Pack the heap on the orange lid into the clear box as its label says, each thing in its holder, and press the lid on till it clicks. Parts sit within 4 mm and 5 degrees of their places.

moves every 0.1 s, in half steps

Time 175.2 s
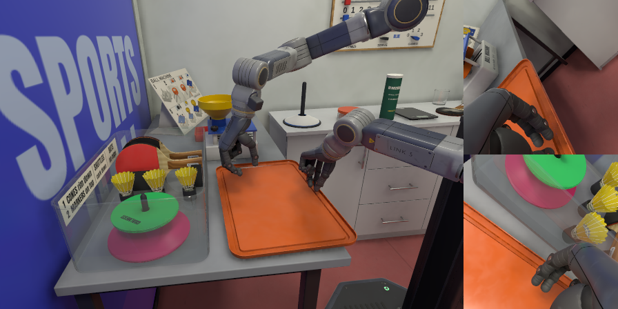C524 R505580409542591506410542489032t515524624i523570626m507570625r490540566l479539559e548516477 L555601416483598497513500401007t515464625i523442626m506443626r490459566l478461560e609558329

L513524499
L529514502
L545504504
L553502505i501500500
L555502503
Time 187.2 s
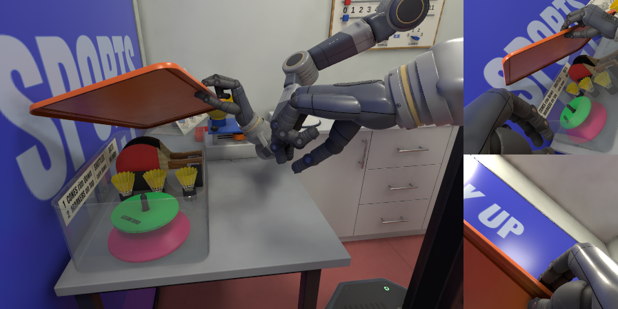C524 R480530407403476490523403502001t515540626i518560626m503552623r490542556l478542551e552527471 L518538329458589520567545441006t515464625i524443625m506442625r490459566l478461560e625535294

hold
hold
hold
R505516504514490502500
R507534506529480500500
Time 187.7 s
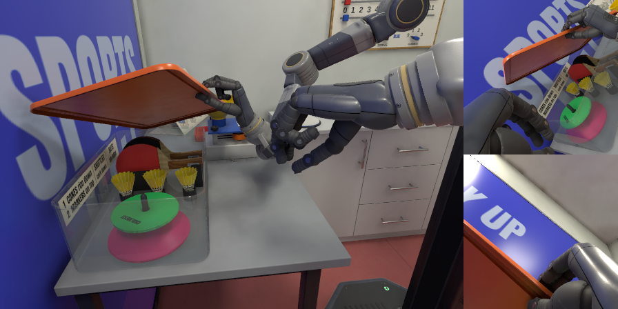C524 R480532407404477486524403498001t515539626i518560626m503552623r490542556l478542551e552527472 L518538329458588520567545441006t515464625i524443625m506442625r490459566l478461560e625535294

R505540510534476499500
R505540510533476501500
R506542508533476501500
R505538505532478499500e503488526 L502498501
R503522503519486499500
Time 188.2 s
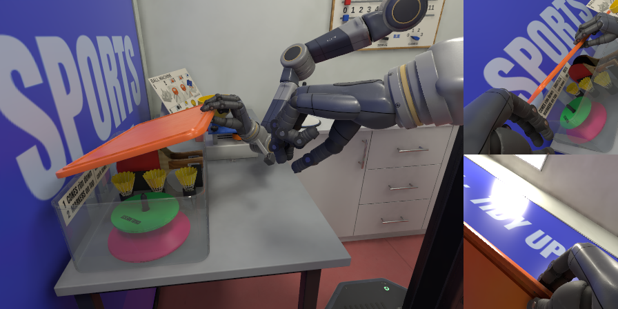C524 R481544407410487459526407472001t516539626i518559626m504551623r490542556l478542551e553522482 L518538329458589520567545441006t515464625i524443625m506442625r490459566l478461560e625535294

hold
hold
Rt498505496m501499498
Rt496504495m501498497
Rt496503494m502497496
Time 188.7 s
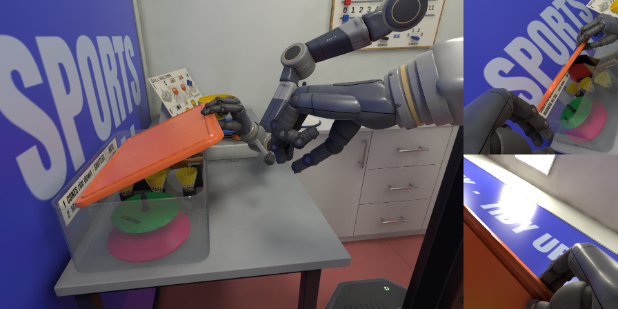C524 R482545407411488457527408471003t517538624i518559625m504552623r490542556l478542551e553522482 L518538329458589520567545441006t515464625i524443625m506442625r490459566l478461560e625535294

Rt497510491m501495495
R504496501t498517491m500494496
Rt498518492i500496498m500493497
R502498501
R502498501
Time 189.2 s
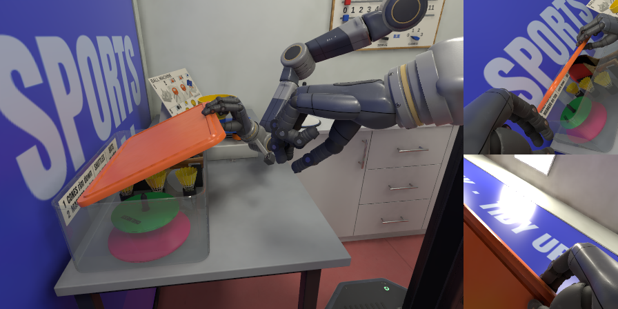C524 R482545407411488457527408471002t517538621i518558625m506551622r490542556l478542551e553522482 L518538329458589520567545441006t515464625i524443625m506442625r490459566l478461560e625535294

hold
R501496502
R501494502501500502500
R499490502502500507500
R500488500502500509500
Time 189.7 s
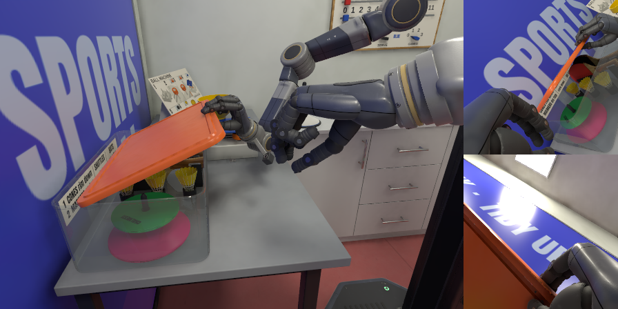C524 R481543407411486457529409470002t517538621i518558625m506552622r490542556l478542551e552522482 L518538329458589520567545441006t515464625i524443625m506442625r490459566l478461560e625535294

R500484500502500509500
R498484501502500509500
R498486501502500509500
R499488502502500507500
hold
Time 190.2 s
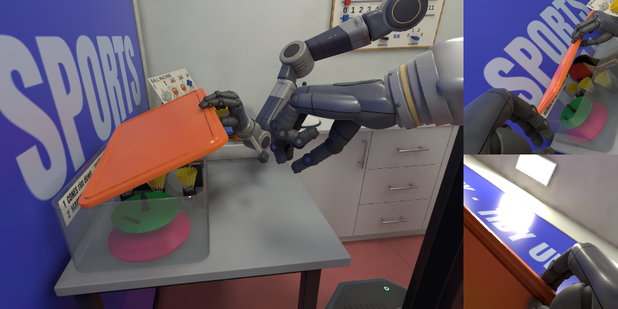C524 R480540407412481457534412468002t517538621i518558624m506552622r490542556l478542551e551520481 L518538329458589520567545441006t515464625i524443625m506442625r490459566l478461560e625535294

hold
R504498501
R504498501499500502500
hold
hold
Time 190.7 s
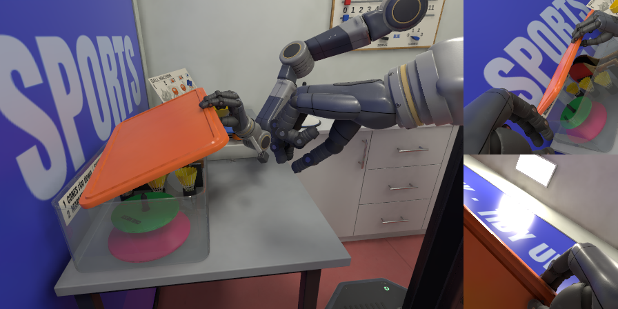C524 R480540407412481457535412469002t517538621i518558624m506552622r490542556l478542551e551520481 L518538329458589520567545441006t515464625i524443625m506442625r490459566l478461560e625535294

hold
hold
R502496501499504502500
R500496500499506502500
R501496498500508500500
R502496499500510500500
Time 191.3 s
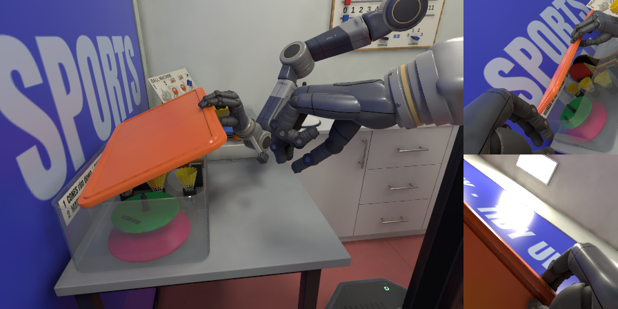C524 R480540407410481461533412467002t517538621i518558624m506552622r490542556l478542551e552521481 L518538329458589520567545441006t515464625i524443625m506442625r490459566l478461560e625535294

R502494501499510502500
hold
R502496501499504502500
hold
hold
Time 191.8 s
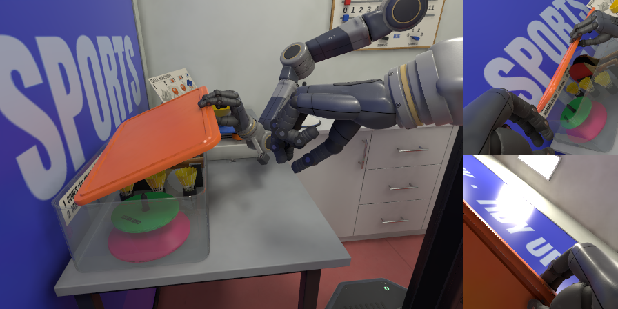C524 R480539407408481466531411466002t517538621i518558624m506552622r490542556l478542551e552521481 L518538329458589520567545441006t515464625i524443625m506442625r490459566l478461560e625535294

hold
R502500501501502502500
R502502501501506502500
R504502501500506500500
R504502501500506500500
